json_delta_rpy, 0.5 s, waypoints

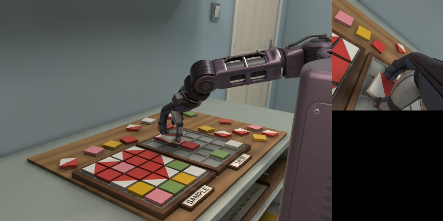R 543 -303 63, 0 0 -100, 99 -16 0, 35, tips 13 12 105, 19 60 105, 5 60 105, -8 35 47, -18 35 43. Base. Camera 37 318 360, 62 -73 -27, -76 -65 4

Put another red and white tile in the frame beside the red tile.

{"arm": {"position": {"x": -36.3, "y": -3.4, "z": -4.7}, "rotation": {"roll": -0.1, "pitch": 0.2, "yaw": 15.4}, "grip": 0.26, "thumb": {"thumb_x": -1.0, "thumb_y": 14.0, "thumb_z": -2.0}, "index": {"index_x": -0.1, "index_y": -5.1, "index_z": -0.9}, "middle": {"middle_x": 0.0, "middle_y": -8.0, "middle_z": -3.0}, "ring": {"ring_x": -0.1, "ring_y": 0.2, "ring_z": -0.3}, "little": {"little_x": 0.5, "little_y": -0.8, "little_z": 0.6}}, "base": {"forward": 0.0, "left": -0.2, "turn_left": 0.0}}
